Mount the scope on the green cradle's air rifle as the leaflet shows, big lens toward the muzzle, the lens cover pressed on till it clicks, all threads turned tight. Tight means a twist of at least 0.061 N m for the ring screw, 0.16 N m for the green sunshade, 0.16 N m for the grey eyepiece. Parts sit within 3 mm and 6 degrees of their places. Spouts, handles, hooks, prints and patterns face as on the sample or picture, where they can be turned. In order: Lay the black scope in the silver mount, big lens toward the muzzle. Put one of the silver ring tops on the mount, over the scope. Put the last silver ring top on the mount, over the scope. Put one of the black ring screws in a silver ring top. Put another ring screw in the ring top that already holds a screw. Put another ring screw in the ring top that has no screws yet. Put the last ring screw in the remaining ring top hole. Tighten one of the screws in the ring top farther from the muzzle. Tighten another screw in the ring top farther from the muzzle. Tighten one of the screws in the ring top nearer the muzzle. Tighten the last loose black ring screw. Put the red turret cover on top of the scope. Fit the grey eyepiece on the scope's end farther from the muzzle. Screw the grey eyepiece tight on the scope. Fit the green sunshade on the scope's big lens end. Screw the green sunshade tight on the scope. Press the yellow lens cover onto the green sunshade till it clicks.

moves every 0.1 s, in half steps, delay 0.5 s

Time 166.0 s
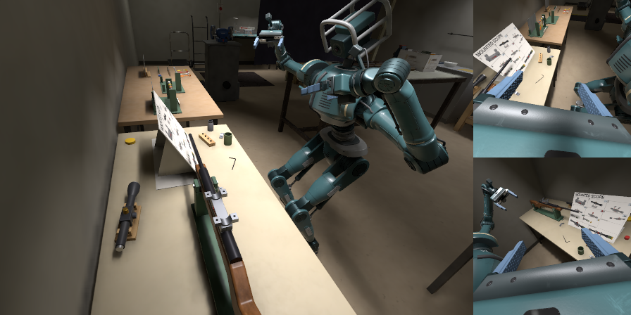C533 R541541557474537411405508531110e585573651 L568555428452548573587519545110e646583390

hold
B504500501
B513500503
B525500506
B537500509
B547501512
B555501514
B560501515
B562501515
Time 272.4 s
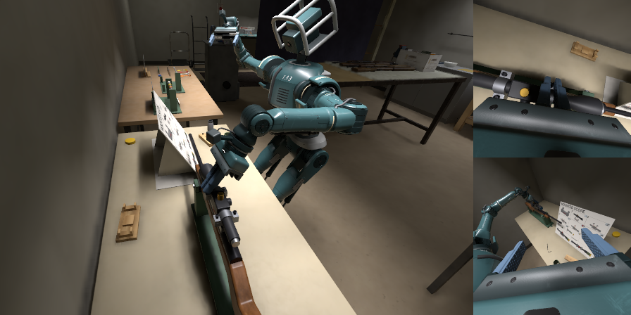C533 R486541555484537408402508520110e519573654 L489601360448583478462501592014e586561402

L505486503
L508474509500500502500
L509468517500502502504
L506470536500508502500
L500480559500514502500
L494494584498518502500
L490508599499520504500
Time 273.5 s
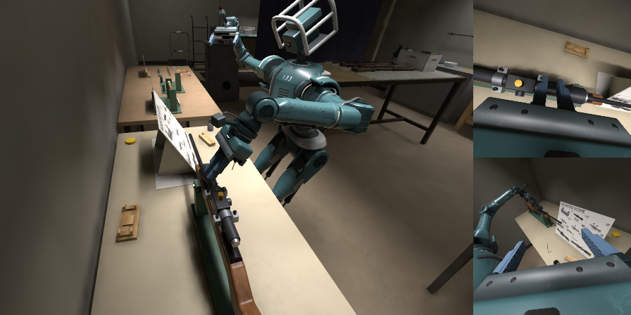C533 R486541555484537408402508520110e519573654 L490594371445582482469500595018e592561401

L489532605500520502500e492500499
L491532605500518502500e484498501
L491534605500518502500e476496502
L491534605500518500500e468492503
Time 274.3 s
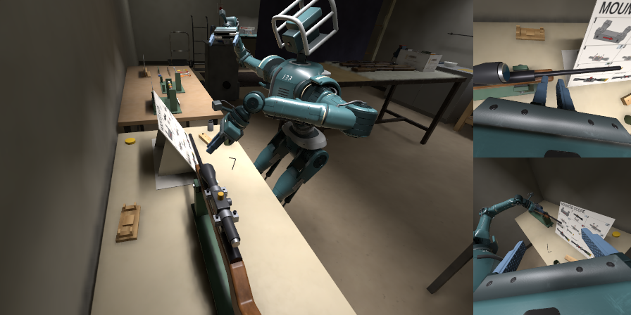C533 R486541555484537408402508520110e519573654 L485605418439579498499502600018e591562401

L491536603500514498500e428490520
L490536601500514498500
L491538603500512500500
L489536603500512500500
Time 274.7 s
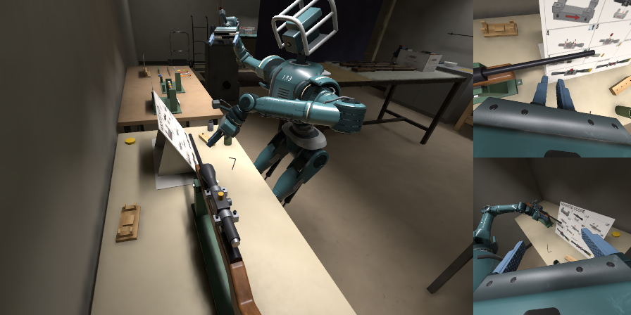C533 R486541555484537408402508520110e519573654 L483613441439579505512503599018e580560403

L489536605502512498500e414508545
L489536603502510498500e415506552
L488536601500510498500e418514558
L489536603499510496500e421520564
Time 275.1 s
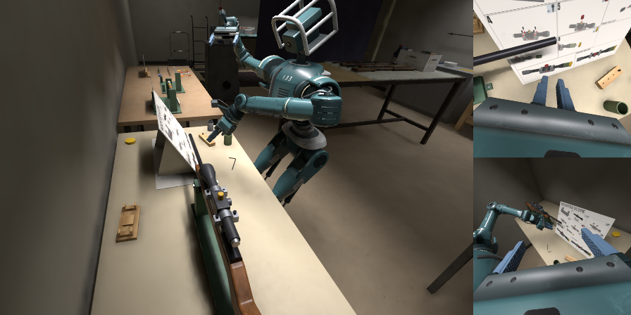C533 R486541555484537408402508520110e519573654 L481621464440580511522503597018e563559408

L487534604502508498500e426524569
L486534602502508498500e433526572
L488534597501508496500e441524575
L489532593501508496500
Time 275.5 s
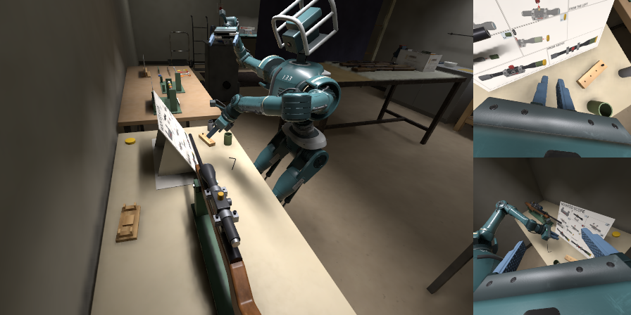C533 R486541555484537408402508520110e518573654 L478629488443580516530502595018e544562419

L491528581502506498500
L490522564500504500500
L495516541500504500500
L498508523
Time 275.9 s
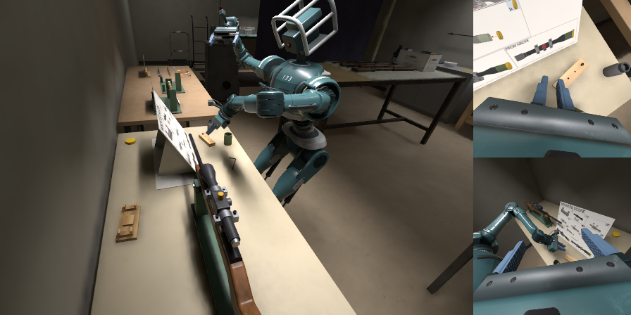C533 R486541555484537408402508520110e518573654 L475637510446582520536501593018e529567436

hold
L498500502
hold
hold
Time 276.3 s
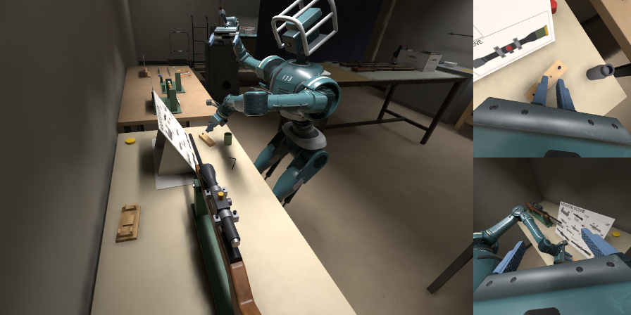C533 R486541555484537408402508520110e518574654 L473643527448583522540500592018e522572447

hold
L496502501
L488504504
L479506510
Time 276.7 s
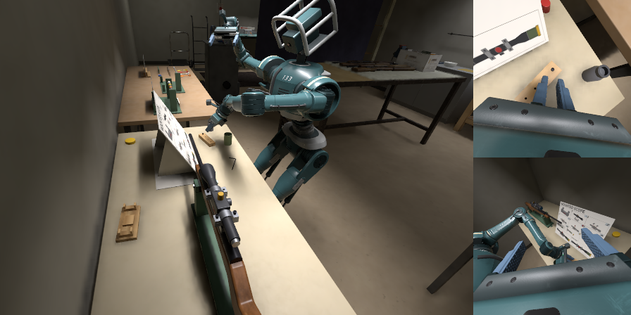C533 R486541555484537408402508520110e518574654 L473644529448583523541500591018e522573448

L470510513
L470514513e491508522
L473518510e493508521
L481520507e495508517
L488520504e496512513
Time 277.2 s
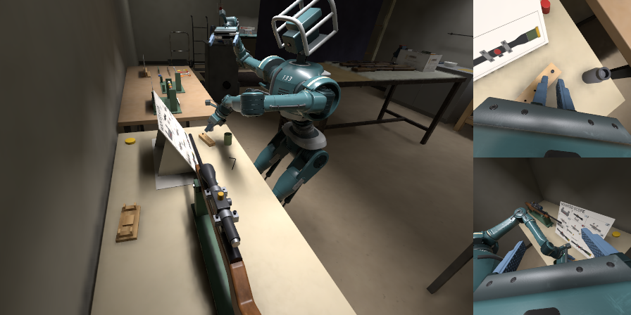C533 R486541555484537408402508520110e518574654 L470644530448583523541500591018e521573450

L494514503502500500500
L496510503
hold
hold
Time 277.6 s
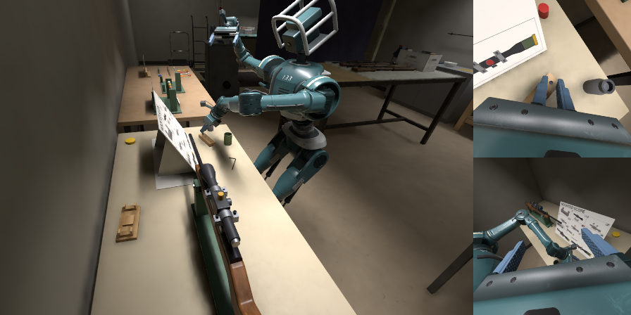C533 R486541555484537408402508520110e519573654 L464648532449583523541500591018e519575455

L500498500500500500482
hold
L500500498
hold
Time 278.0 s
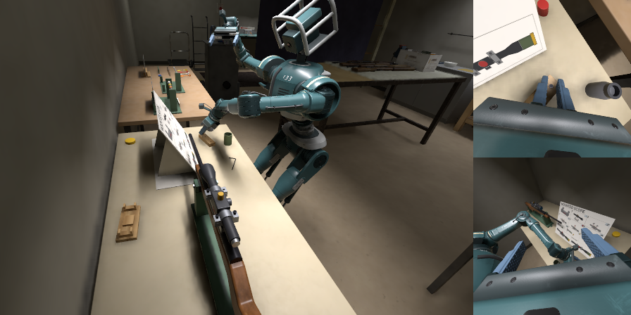C533 R486541555484537408402508520110e518573654 L463651533449583524541499591018e519577455

hold
hold
L500498500
L500492500
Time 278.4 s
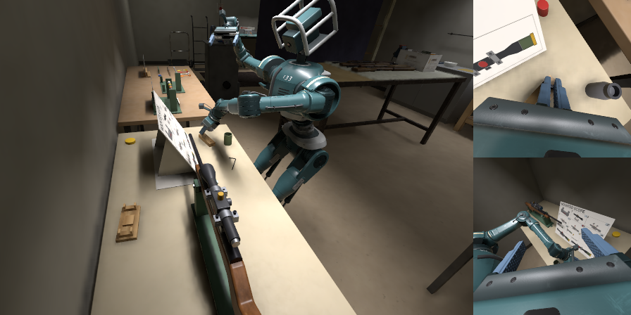C533 R486541555484537408402508520110e518573654 L463650533449583524541499591007e519577455

L500484500
L502478500
L502472498500498500500
L503466491500496500500
L511460478504492499500
L516456463506486501500
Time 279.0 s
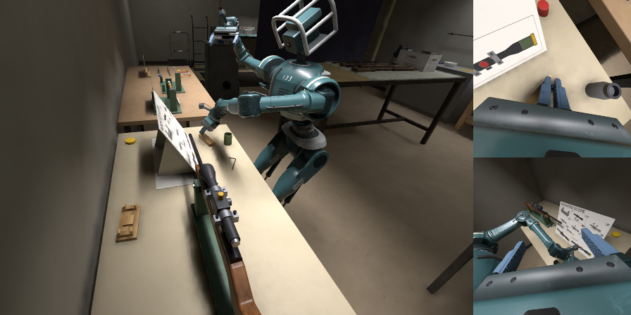C533 R486541555484537408402508520110e518573654 L463649532449583524541499591007e519576455

L523452443509480503500
L529448430510474500500e534468434
L532446424510472500500e540466433
L534446421508472499500e544468436
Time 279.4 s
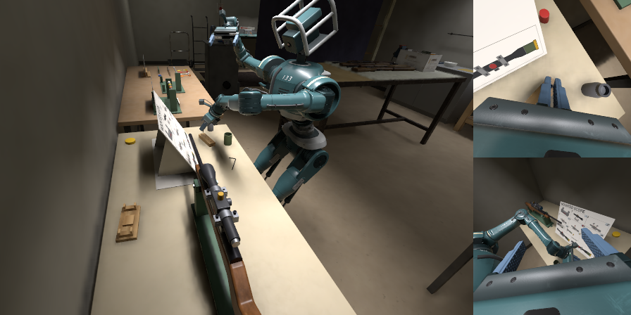C533 R486541555484537408402508520110e518573654 L464643531448582523539499592007e520572451

L531446418506472499500e548470437
L531446418506472497500e553468441
L533444418504474497500e556468446
L533444418502476498500e561470449
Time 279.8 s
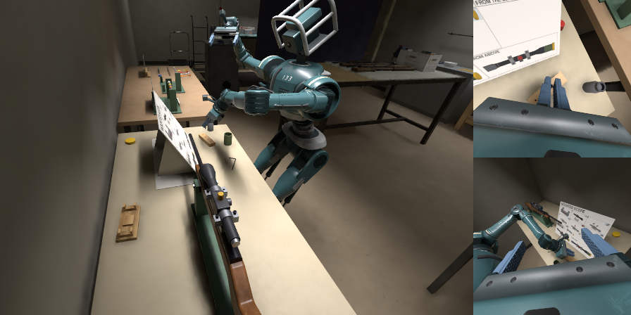C533 R486541555484537408402508520110e518573654 L470631518444580519523492597007e528566437

L531446416499476496500e561472453
L531446418499476494500e562472459
L533446416497476494500e565472463
L535448417495478495500e565478467
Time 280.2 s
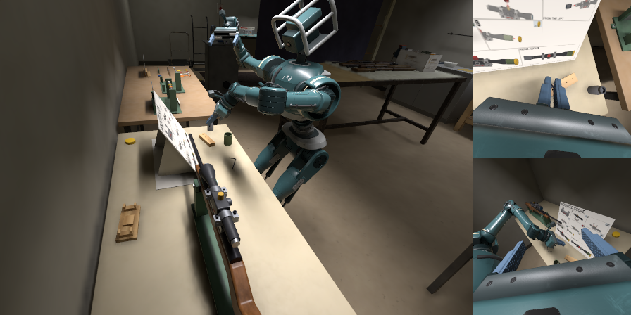C533 R486541555484537408402508520110e518573654 L477619500441580511502487599007e540559424

L530454426495480497500e557484474
L524462439495484497500
L517474459495490497500
L510486474498494498500
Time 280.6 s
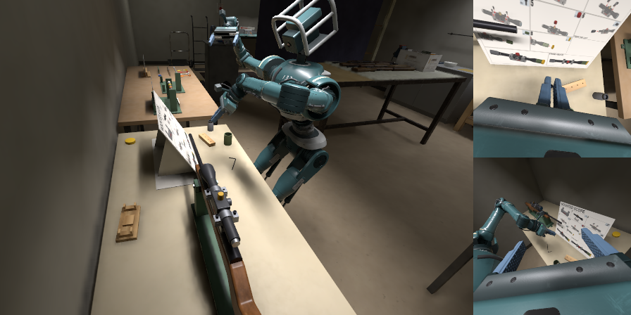C533 R486541555484537408402508520110e519573654 L484607481442581501483487598007e554553414

L504494487
hold
hold
hold
